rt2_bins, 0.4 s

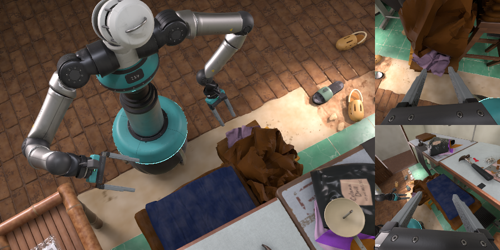R 415 -150 931, 36 75 -55, 79 -56 -24, 80. L 209 308 515, 58 16 -80, 28 -96 1, 56. Camera 898 -113 2144, -41 14 -90, 45 89 -7

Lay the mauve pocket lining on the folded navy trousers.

0 128 128 128 128 128 128 0 154 141 86 129 126 131 77
